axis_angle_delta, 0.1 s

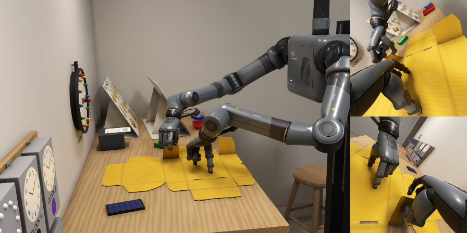R 658 6 850, 11 21 -97, 46 86 24, 16, tips 19 24 108, 26 70 109, 6 44 75, -13 40 67. L 561 117 817, 1 -1 -100, -47 88 -1, 60, tips 17 6 123, 28 -97 126, 6 -44 75, -13 -40 67. Base. Camera 814 1450 1331, -12 -97 -23, -99 13 -5

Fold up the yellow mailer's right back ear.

right position: 0.3 2.1 -2.1; rotation: -0.91 0.41 0.00 4.2; gripper: 1.8; thumb: -0.1 -0.1 0.1; index: 0.0 0.0 0.0; middle: 0.0 0.0 0.0; ring: 0.0 0.0 0.0
left position: -0.3 0.3 -1.4; rotation: 0.81 0.58 -0.06 2.0; gripper: 4.5; thumb: 0.1 -0.1 0.0; index: -0.1 0.9 0.1; middle: 0.0 0.0 0.0; ring: 0.0 0.0 0.0
base: 0.0 0.0 0.0
